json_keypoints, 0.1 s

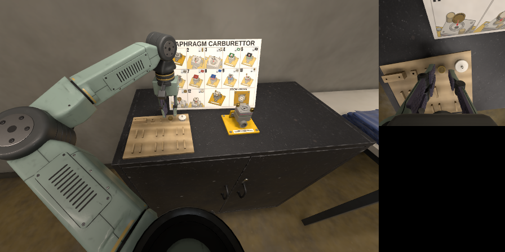R 692 74 55, 0 0 -100, -9 -100 0, 29. Camera 237 -1 423, 71 -1 -71, -2 -100 0
{"arm": {"points": [692.1, 74.0, 175.1, 694.6, 98.7, 55.1, 690.3, 49.5, 55.0]}}

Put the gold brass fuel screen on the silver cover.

{"arm": {"points": [692.1, 74.0, 169.1, 694.6, 98.7, 49.1, 690.3, 49.5, 49.0]}}
